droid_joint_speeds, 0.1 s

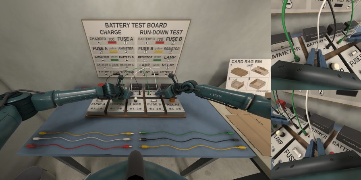R joints 77 51 -91 91 -86 30 -15, 597 -155 66, 51 58 -63, 75 -66 -1, 10. L joints 78 34 -94 96 -138 37 49, 595 33 66, 64 -47 -61, -58 -82 2, 11. Torso joints 349. Base. Head 0 38. Camera 116 0 469, 79 0 -62, 0 -100 0

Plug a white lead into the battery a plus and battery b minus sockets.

[-0.02, 0.00, 0.04, -0.02, 0.10, 0.04, -0.13, 0.78, 0.02, 0.00, -0.01, -0.02, 0.06, -0.01, -0.03, 0.78, 0.001, 0.000, 0.000, 0.00, 0.00, 0.00]
